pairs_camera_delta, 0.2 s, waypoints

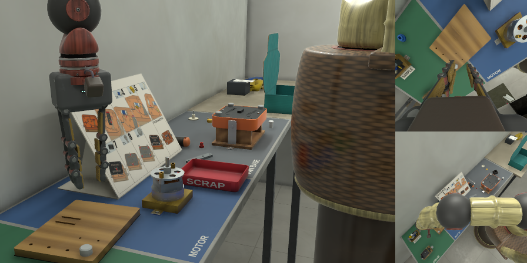R -195 72 714, 0 96 28, 85 -15 51, 31. Base. Camera 414, 0 -96 -27

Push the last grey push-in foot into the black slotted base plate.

position x=-2 y=+42 z=-17 rotation rx=-0.7 ry=-0.1 rz=+0.3 | base forward=+0 left=+0 turn_left=+0.0
